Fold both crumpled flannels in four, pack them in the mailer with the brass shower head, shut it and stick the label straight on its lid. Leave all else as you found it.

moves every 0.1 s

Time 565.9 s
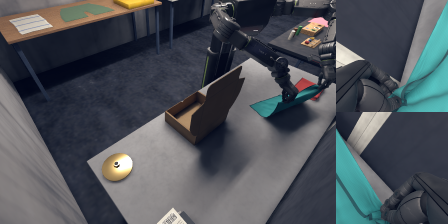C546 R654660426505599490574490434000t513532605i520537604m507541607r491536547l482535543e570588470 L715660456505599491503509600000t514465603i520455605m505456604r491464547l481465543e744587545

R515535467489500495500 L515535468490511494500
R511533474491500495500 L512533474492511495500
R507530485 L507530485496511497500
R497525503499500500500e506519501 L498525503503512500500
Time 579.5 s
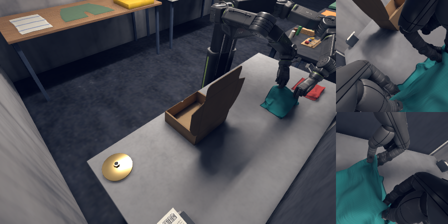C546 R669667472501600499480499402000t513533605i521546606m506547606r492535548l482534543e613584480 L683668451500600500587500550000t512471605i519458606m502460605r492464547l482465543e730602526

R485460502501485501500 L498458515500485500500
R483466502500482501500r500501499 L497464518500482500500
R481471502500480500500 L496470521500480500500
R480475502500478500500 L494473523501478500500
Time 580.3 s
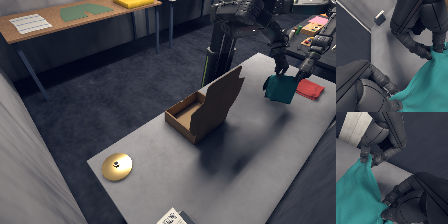C546 R658650473500600499526499403000t513533605i521545606m506547606r492536547l482535542e591568475 L681650464501600500556500583000t511471605i519458606m502460605r492464547l482465543e737578536

R483487501500477500500 L490487526500477501500
R485490500500477500500e466490500 L489490526500477500500
R486493500500477500500 L488492525500477500500
R488495499500476500500 L487495525500477500500
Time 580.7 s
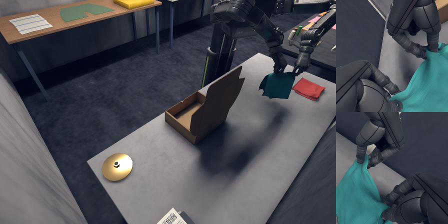C546 R653646472500600499550499413000t513533605i521545606m506547606r492536547l482535542e580564475 L678646472500600500534500594000t511471605i520458606m502460605r492464547l482465543e739576540

R488496499500476500500 L487497525500476500500
R489497499500476500500 L487497525500476500500
R488497499500477500500 L486497526500477500500e493499490
R489498499500479500500 L487497524500479500500e493498489
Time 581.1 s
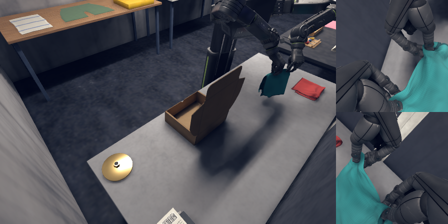C546 R650646472500600499571500430000t513533605i521545606m506547606r492536547l482535542e570563475 L674646480500600500508500600000t511471605i520458606m502460605r492464547l482465543e739577539

R493498500500485500500 L491498517500486500500e493498491
R496499500 L495499509500492500500e496499494
hold
hold
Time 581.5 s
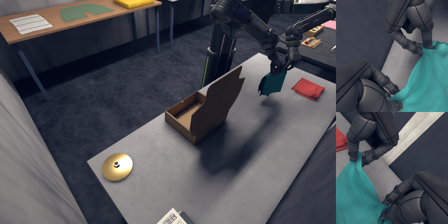C546 R649645472500600500578500437000t513533605i521545606m506547606r492536547l482535542e566563476 L672645483500600500498500600000t512471605i520458606m502460605r492464547l482465543e737577536

hold
hold
hold
hold
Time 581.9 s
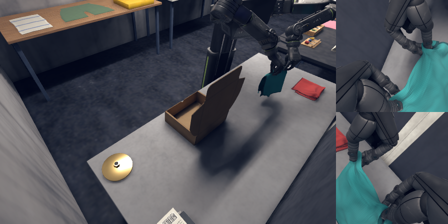C546 R649645472500600500578500437000t513533605i521545606m506547606r492536547l482535542e566563476 L672646483500600500498500600000t512471605i520458606m502460605r492464547l482465543e737577536

hold
hold
hold
hold
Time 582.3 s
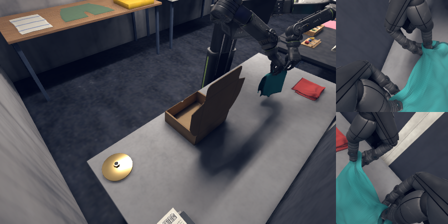C546 R649645472500600500578500437000t513533605i521545606m506547606r492536547l482535542e566563476 L672646483500600500498500600000t512471605i520458606m502460605r492464547l482465543e737577536

hold
hold
hold
hold
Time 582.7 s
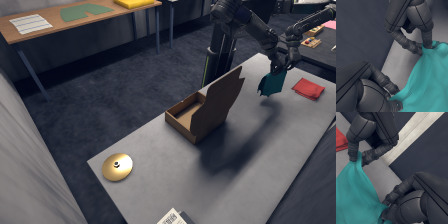C546 R649645472500600500578500437000t513533605i521545606m506547606r492536547l482535542e566563476 L672646483500600500498500600000t512471605i520458606m502460605r492464547l482465543e737577536

hold
hold
hold
hold
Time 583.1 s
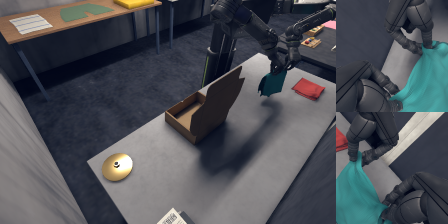C546 R649645472500600500578500437000t513533605i521545606m506547606r492536547l482535542e566563476 L672646483500600500498500600000t512471605i520458606m502460605r492464547l482465543e737577536

hold
hold
hold
hold
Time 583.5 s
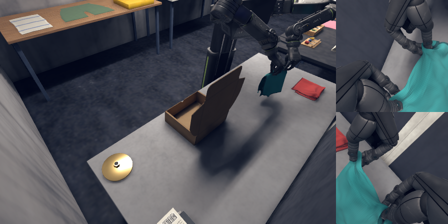C546 R649645472500600500578500437000t513533605i521545606m506547606r492536547l482535542e566563476 L672646483500600500498500600000t512471605i520458606m502460605r492464547l482465543e737577536

hold
hold
R503511492 L504511492
R507523483 L508523483
R511534475e512532487 L512534476
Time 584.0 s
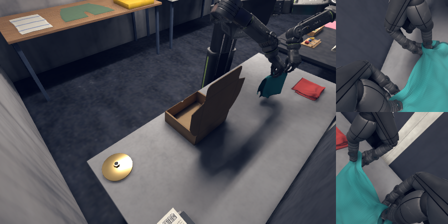C546 R650649469500600500578500437000t513533605i521545606m506547606r492536547l482535542e567565475 L673649480500600500498500600000t512471605i520458606m502460605r492464547l482465543e737578535

R513537472e513537487 L514537472
R514537470 L514536471
R513534470 L515534471
R514531469 L515531470e492517488
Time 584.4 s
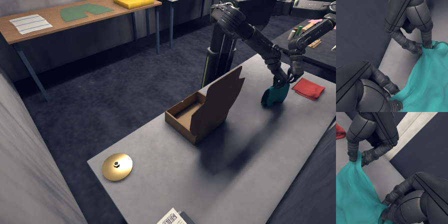C546 R654660460500600500578500437000t513533605i521545606m506547606r492536547l482535542e572576471 L677660471500600501498499600000t512471605i520458606m502460605r492464547l482465543e736585532

R515529468e516532494 L516529469e492515488
R515528467e516533495 L516528467e491515487
R515528467498500499500e517532496 L516528467498500499500e489516487
R514528467497500498500e519528498 L515528467496500499500
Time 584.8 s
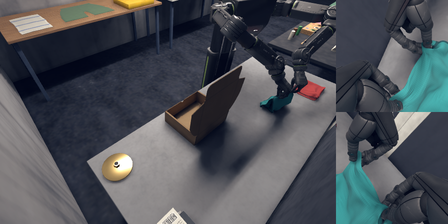C546 R660670448500600500578500437000t513533605i521545606m506547606r492536547l482535542e577585470 L683671460501600500498500600000t512471605i520458606m502460605r492464547l482465543e733590528

R514528468495500497500 L515528468495500498500
R514528468493500497500 L515528468493500497500
R515528468492501497500 L516528469493500497500
R515528468492501496500 L515528469492500496500
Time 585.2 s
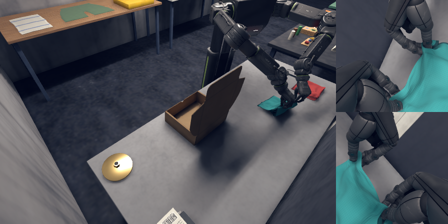C546 R665679438503600493578494437000t513533605i521545606m506547606r492536547l482535542e583594470 L688680449503600494499506600000t512471605i520458606m502460605r492464547l482465543e729597525

R515528468492500496500 L516528469492500496500
R514527469492500496500e518543508 L515527469492500496500
R513526470493500497500e520545510 L514526471493500497500
R511524472e521541512 L513523473
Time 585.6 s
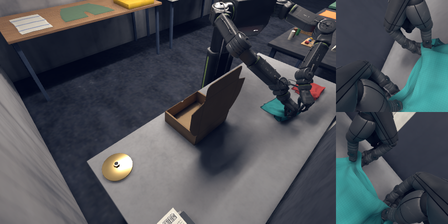C546 R670688428507599486577486438000t513533605i521545606m506547607r492536547l482535542e589607472 L693689439507599487499513599000t512471605i520458606m502460605r492464547l482465543e725606522

R510521476i497492497e523533514 L511520477496500499500
R506514484t500511495i498497498m499495496r500499501l500500501e520521510 L508513484t502489497i499503499m503501498r500500501l500500501
Rt500496499i499507500m500506499r500499503l501499504 Lt501501499i501491501m503490500r500501503l501502503
Rt499486499i500513499m500513499r500498507l501497505 Lt501510500i500488500m502481501r500502507l501502506
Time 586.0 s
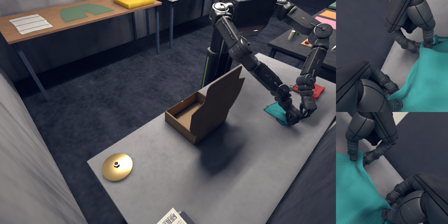C546 R673693422507599485577485438004t513532604i520550606m505550605r492535549l482534545e595615475 L696693433507598484499516599004t513470604i520453606m504454605r492465549l482466545e721611520

R500499500t499483500i500514500m500514500r500499505l500499506 Lt500513500i500483499m501482500
Rt500488500i500509500m500509500 Li500488499
Rt500495500m500503500r500500502l500500502 Lm501496499r500500502
R499499502 Lt500501500l500500501
Rr500500502 Lr500500501
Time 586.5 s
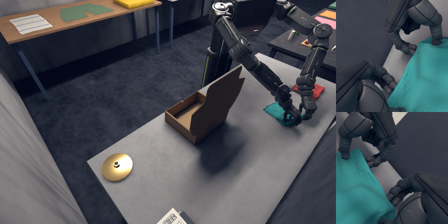C546 R673693422507599485577485438030t513518604i520561605m505561605r492534554l482533550e595615475 L696693433508598484499516599030t513482604i520439605m506439605r492466555l482467550e721611520

hold
R499497503 L499497501
R498487505 L498488504
R496475507 L497476507501500500500t500501500e506480499
R491466510500499500500 L498467512501501500500
